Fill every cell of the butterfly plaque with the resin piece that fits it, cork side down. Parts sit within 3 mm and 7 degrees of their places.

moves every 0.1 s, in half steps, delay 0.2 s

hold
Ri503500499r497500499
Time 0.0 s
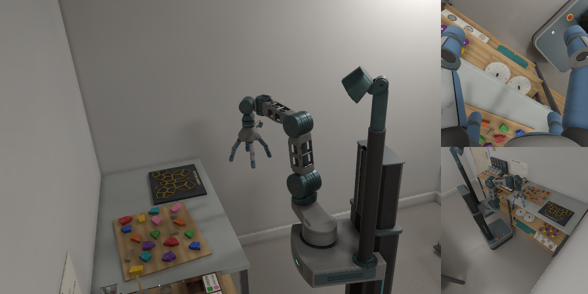C524 R521695660500600500509500400161t500407658i593500658m500593658r407500658e571639612

Ri511500495r489500495
Ri518500490r482500490
Ri521500487r479500487
hold
Ri512500491r488500491
Ri509500493r491500493
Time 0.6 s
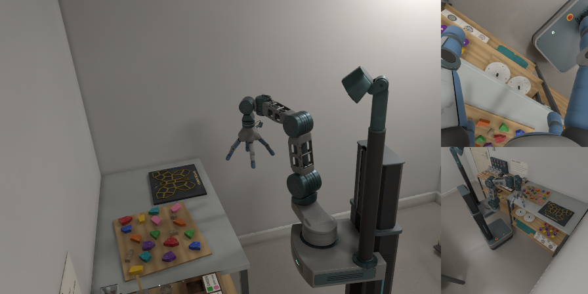C524 R521695660500600500509500400161t500407658i614500646m500593658r386500646e571639612

Ri507500494r493500494
hold
R500494500
R500482500e500482500
R498464499e502464501
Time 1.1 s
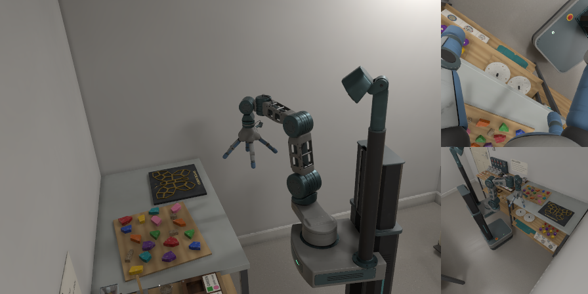C524 R521695660500600500509500400161t500407658i624500638m500593658r376500638e570639612

R500448500e498452496
R500444500e496452489
R498444499e497454492
R500448500e498454499
R500456500e501456508
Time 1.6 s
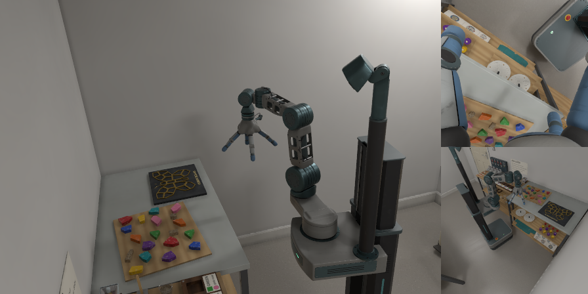C524 R521683660500600501509501400161t500407658i624500638m500593658r376500638e570628610

R500472500e504464517
hold
hold
hold
hold
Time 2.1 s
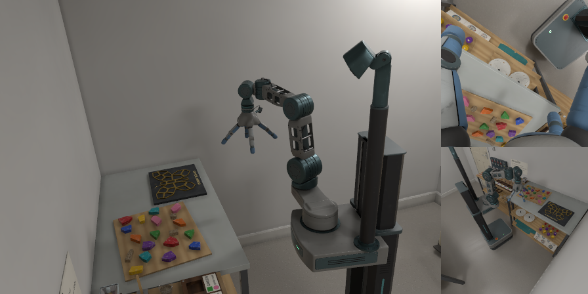C524 R521677660500600500509500400161t500407658i624500638m500593658r376500638e571621613

hold
B500500499
B500500494
B499500485
B498500475
R502500501 B498500467
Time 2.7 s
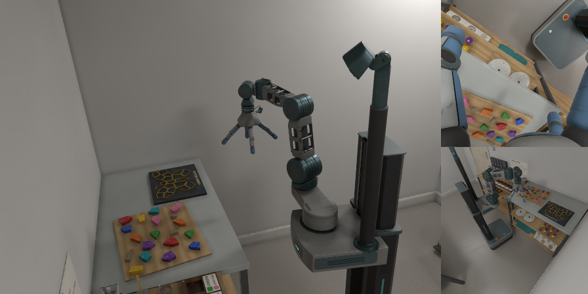C524 R523677661500600500507500400161t500407658i624500638m500593658r376500638e571621613

R502500501 B498500460
B497500453
B497500446
R503500500 B497500439
B496500434
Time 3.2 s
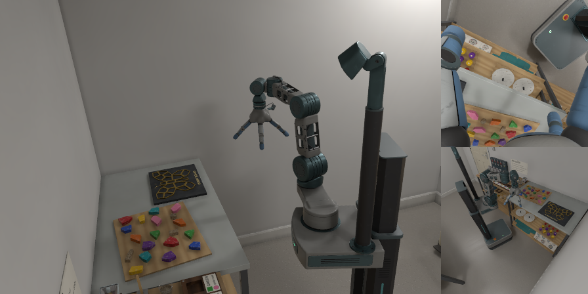C524 R541677672500600500491500400161t500407658i624500638m500593658r376500638e581621617

B496500429
R503498500 B495500425
B495500422
B495500420
R500500500 B496500418
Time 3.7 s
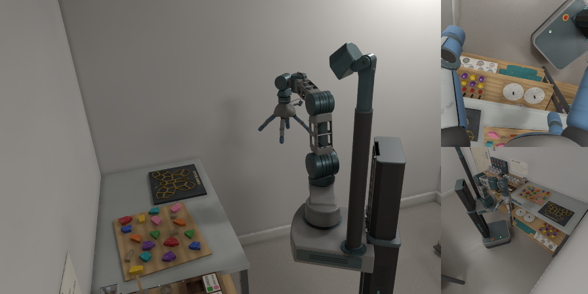C524 R574677684500600500465500406161t500407658i624500638m500593658r376500638e598621620

B495500417
R500500500 B495500417
B495500419
B495500421
B495500425
